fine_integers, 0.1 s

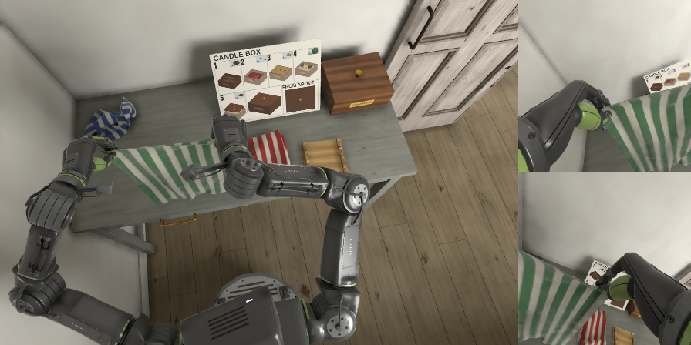R 505 -10 1319, 40 21 -89, 92 -9 39, 0, tips 12 41 125, 24 47 124, 9 54 125, -10 43 56, -22 42 51. L 503 252 1323, 39 -26 -88, -92 -8 -39, 0, tips 16 -43 122, 24 -55 124, 6 -53 123, -10 -43 56, -22 -42 51. Base. Camera 104 -56 2052, 36 -5 -93, -17 -98 -2
50474,-965,131893,21276,20251,6697,0,1221,4142,12451,2373,4677,12450,896,5372,12538,-1006,4319,5595,-2179,4156,5114,50338,25217,132299,-21280,20626,-7322,0,1595,-4341,12228,2359,-5501,12428,577,-5291,12342,-1049,-4318,5574,-2196,-4157,5123,0,0,0

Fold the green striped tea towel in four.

50547,-1044,131691,21274,20250,6683,0,1754,6927,11219,1940,3556,11910,541,4098,11852,-1021,4347,5572,-2115,4073,5178,50388,25248,132063,-21262,20634,-7208,0,1769,-6244,11325,2155,-4564,12025,527,-4411,11889,-1071,-4353,5544,-2153,-4152,5125,0,1,2
